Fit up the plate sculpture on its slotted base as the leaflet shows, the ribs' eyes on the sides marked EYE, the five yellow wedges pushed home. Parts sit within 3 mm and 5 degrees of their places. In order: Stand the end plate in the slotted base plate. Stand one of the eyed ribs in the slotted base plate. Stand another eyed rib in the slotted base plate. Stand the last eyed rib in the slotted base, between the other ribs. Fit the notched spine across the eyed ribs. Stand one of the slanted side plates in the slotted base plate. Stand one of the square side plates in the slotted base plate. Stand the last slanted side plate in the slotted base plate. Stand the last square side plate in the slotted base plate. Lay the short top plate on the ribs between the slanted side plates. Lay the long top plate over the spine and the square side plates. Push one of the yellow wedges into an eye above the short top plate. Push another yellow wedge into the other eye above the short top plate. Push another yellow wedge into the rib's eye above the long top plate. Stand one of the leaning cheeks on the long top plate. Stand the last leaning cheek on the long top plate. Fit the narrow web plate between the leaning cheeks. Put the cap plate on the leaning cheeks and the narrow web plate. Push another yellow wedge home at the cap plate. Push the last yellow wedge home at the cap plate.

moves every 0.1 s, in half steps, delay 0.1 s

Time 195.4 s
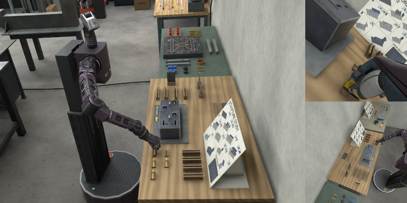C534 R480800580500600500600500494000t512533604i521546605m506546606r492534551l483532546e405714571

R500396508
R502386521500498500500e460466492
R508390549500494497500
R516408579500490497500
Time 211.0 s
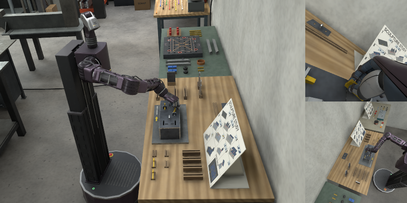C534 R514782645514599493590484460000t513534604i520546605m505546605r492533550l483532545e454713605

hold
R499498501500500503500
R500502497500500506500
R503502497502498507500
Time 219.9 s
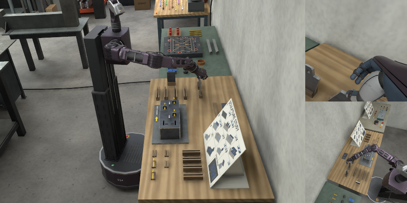C534 R564773719502593537600500495021t512523604i520556605m505556605r492534555l482532550e488709669

hold
hold
R497500500
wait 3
R499514504
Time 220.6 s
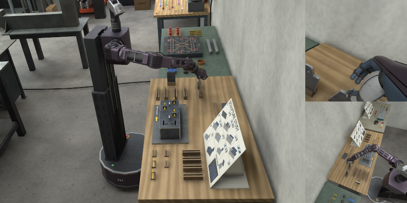C534 R564773719502593537600500495021t512523604i520556605m505556605r492534555l482532550e487709669

R499530504
R499540504e503518511
R499542504
R499538504497500500500
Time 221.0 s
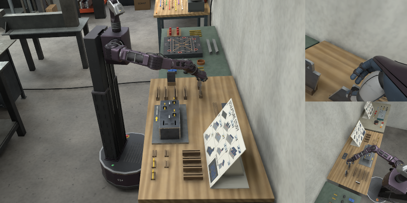C534 R564780719502593537600500495021t512523604i520556605m505556605r492534555l482532550e488713671

R497532503
R499518501
R499508501500500500500
hold
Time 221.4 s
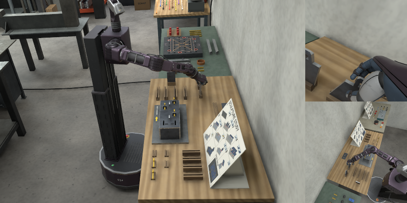C534 R564785719502593537600500495021t512523604i520556605m505556605r492534555l482532550e488716672

hold
Rt500505500i500495500m500495500
R499500501
Rt500505500i500494500m500494500
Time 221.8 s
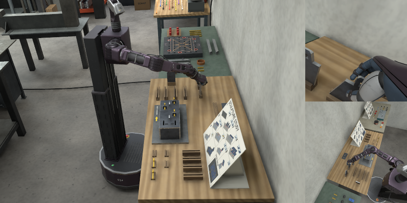C534 R564785719502593537600500495013t512527604i520552605m505552606r492534555l482532550e488716672

Rt500504500i500494500m500494500
Rt500504500i500494500m500494500
Rt500504500i499494500m500494500
Rt500504500i499494500m500494500
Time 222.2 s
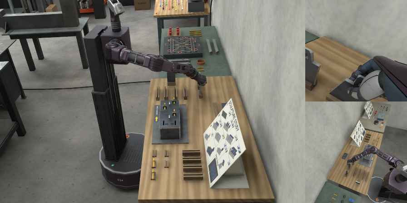C534 R564785719502593537600500495004t512529605i520546606m505546606r492534555l482532550e488716672

Rt502516493i498492496m500492495r500500499l500501499
Rt505533482i496485492m499486490r500500497l500500498
Rt507543469i495480487m498480485
Rt507540471m498480486r500500498l501500498
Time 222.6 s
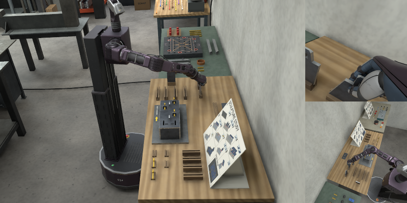C534 R564786719502593537600500495000t513532604i522544605m505545605r492534553l482533548e488716672

Rt507541471i492479488m498479486r500500498l501501498
Rr499500498
Rl501499499
hold
Rr500500499
hold
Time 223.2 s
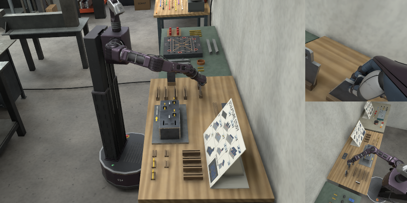C534 R564785719502593537600500495000t513532604i520545605m505545605r492534550l483532546e488716672

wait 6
R497482503
R497464500
R491444489
R481436471
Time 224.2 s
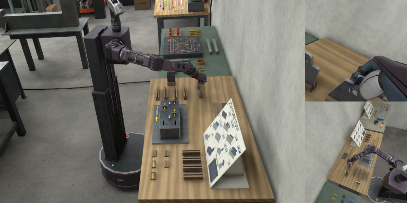C534 R564780718502593536600500495000t513532604i520545605m505545605r492534550l483532546e488713670

R467436441501500499500e466450437
R455444413
R448450398
R445452392500500500500
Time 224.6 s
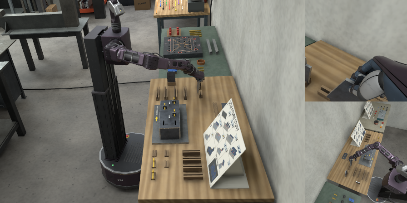C534 R555768700503593537600499495000t513533604i520545605m506545605r492534550l483532546e478704655

R444456391500500497500e422474426
R444458391e418478433
R442458390e412486438
R442462390e411500446
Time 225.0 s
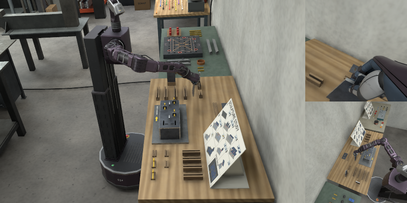C534 R544760677504593537600498494000t513533604i520545605m506545605r492534550l483532546e461700641

R444462391501498499500e413510453
R444464388e416510461
R444468388e421510469
R444468388499500499500e426508476
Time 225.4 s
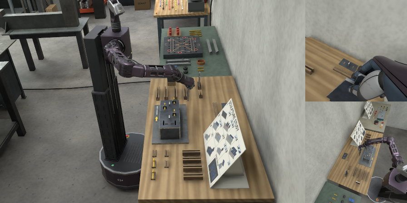C534 R535754657505592538600497495000t513533604i520545605m506545605r492534550l483532546e444702633

R442470390500500497500
R442470387
R444474388
R444478388500500497500
